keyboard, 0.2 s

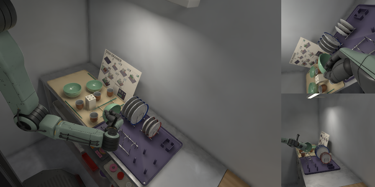R -71 708 663, -60 11 79, 67 61 42, 0, tips 20 48 148, 30 67 150, 8 64 149, -14 51 67. Base. Camera 1729, 10 63 77, 99 -16 0

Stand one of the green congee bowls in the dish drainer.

> a2 f12 w5 k1 e2 j1
